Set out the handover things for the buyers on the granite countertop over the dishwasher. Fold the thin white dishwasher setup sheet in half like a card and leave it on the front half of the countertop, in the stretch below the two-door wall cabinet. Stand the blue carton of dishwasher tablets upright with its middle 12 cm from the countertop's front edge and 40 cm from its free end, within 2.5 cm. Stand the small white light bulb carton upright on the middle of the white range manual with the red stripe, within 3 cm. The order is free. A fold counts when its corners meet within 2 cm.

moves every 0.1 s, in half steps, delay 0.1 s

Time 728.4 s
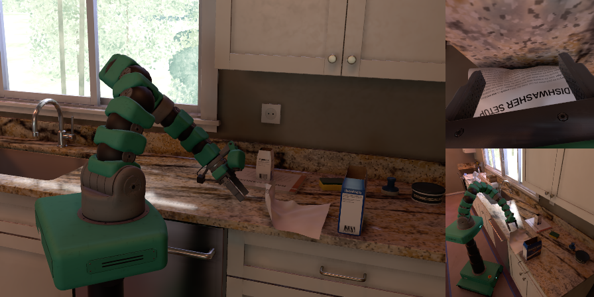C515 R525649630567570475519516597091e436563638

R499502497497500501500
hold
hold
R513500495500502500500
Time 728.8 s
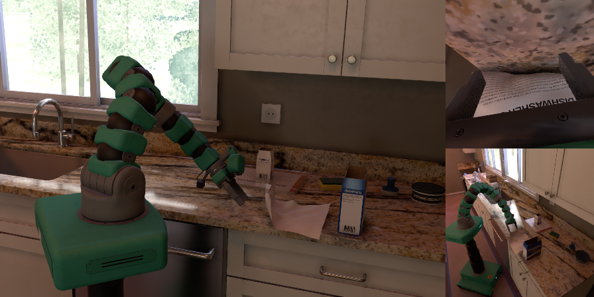C515 R525650630567570473519519596091e437563638

R528502489497502501500e539498507
R538504485496502500500
R545500486494504499500
R544500488e558492508
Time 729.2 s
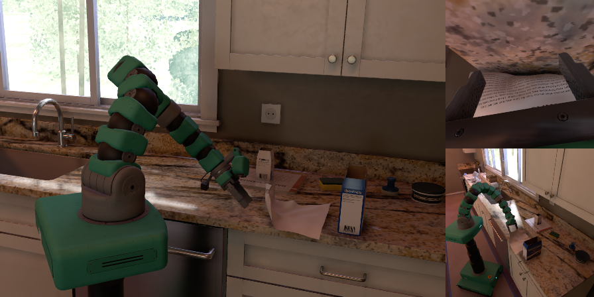C515 R531651627566569470521521595091e446564639

R538502485
R531498486500500500500e539492501
R529494490e536492499
R532492493e535494497
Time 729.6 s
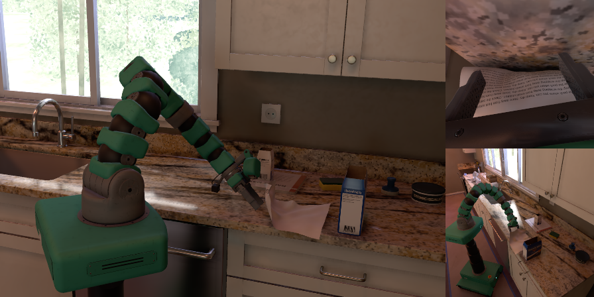C515 R538652624566569470521522595091e455562639

R532492493501500498500
R524492496503498499500e522494495
R523492498504496500500
R523490498505496498500
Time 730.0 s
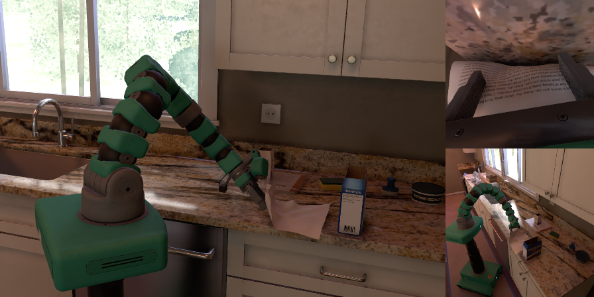C515 R544651624566569470520522596091e461560638

R522490500505496498500
R521490501507496499500
R524490501507496499500
R522490500507496499500
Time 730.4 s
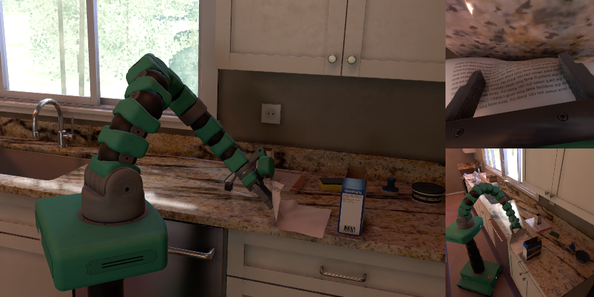C515 R550650624567570475518517597091e465559636

R518490500504496500500
R510494498
hold
R499498502
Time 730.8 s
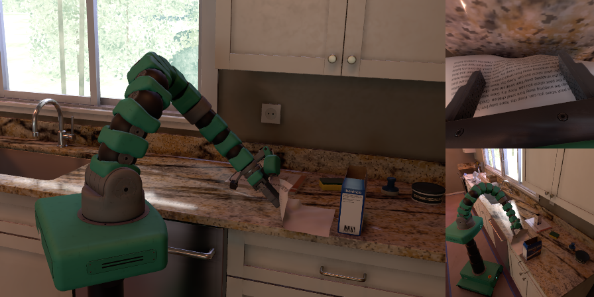C515 R553649623567571478516515598091e467558635

hold
hold
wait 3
R505494498504500500500
R510490498507502499500
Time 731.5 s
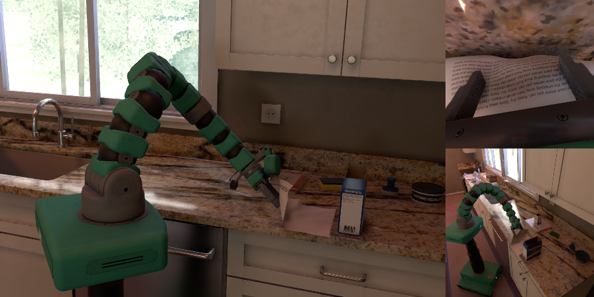C515 R553649624567571479516514598091e467558635

R512490497508502497500
R513490500508502497500
R515488496507502499500
R515490496505502498500
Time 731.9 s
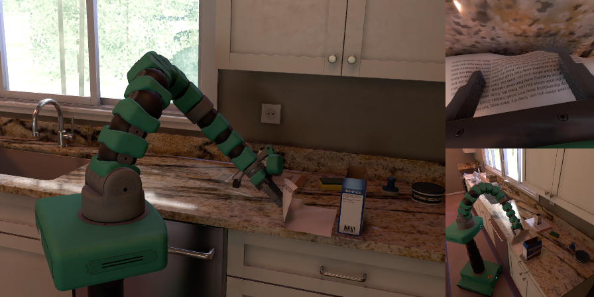C515 R556647623568571482517508598091e470556633

R515490496506502496500
R517490497508502497500
R518492495508504497500
R518494495508504497500
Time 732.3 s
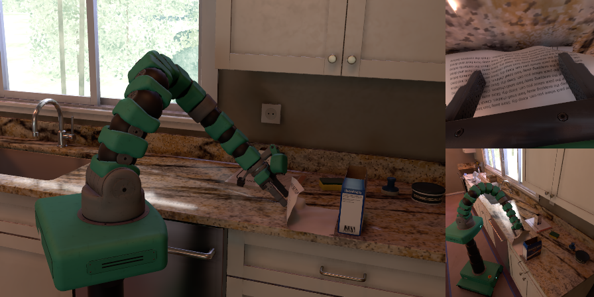C515 R560645622569571484519503598091e472556632

R517494497507502499500
R516492494505502498500
R509494495
hold
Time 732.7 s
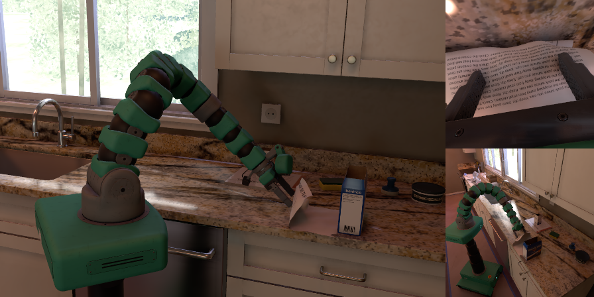C515 R563645622569571486522498598091e475555631

hold
hold
hold
hold
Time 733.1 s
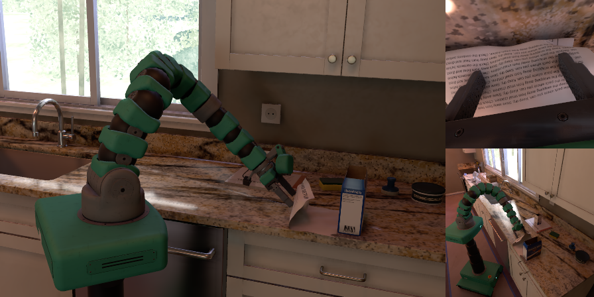C515 R563645622570570486522498598091e474556631

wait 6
R508498497500504500500
R519500493500506500500
R524502492500506500500
R523504493500506500500
